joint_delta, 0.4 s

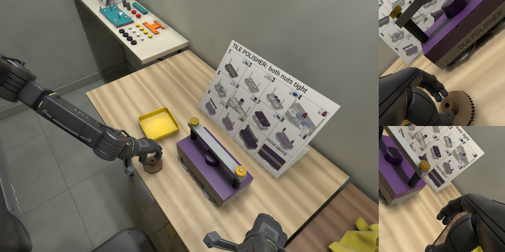R joints 27 66 -70 119 14 -45 61, 402 -230 173, 0 0 -100, 96 26 0, 42, tips 13 12 104, 20 67 106, 6 67 105, -8 34 56, -18 33 50. L joints 10 39 -69 100 -16 -57 84, 349 150 37, 0 1 -100, -100 -3 0, 23, tips 13 -24 103, 20 -60 105, 5 -60 104, -8 -34 55, -18 -33 49. Torso joints 941. Base. Camera 213 -239 724, 38 49 -79, 80 -60 0

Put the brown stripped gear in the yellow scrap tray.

R500500500500499500500501m500500500r500500500l500500499 L502490493473491514512512t500509502i500496501m500496501r500500501l500500501 B500500500
